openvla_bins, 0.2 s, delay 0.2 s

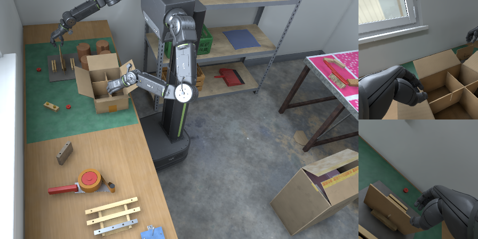R -785 -482 1825, -12 64 76, -94 18 -30, 22, tips 11 22 105, 17 56 105, 3 57 105, -10 58 102, -23 59 92. L -366 -179 1557, -27 18 94, 93 -19 31, 7, tips 17 -29 105, 18 -49 105, 3 -49 105, -11 -50 102, -23 -57 92. Base. Camera 1336, 12 -64 -76

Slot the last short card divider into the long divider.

127 132 133 128 128 128 69 128 128 128 128 128 128 128 128 128 128 128 128 128 128 128 128 128 128 128 128 128 26 128 128 128 128 128 128 128 128 128 128 128 128 128 128 128 128 128 128
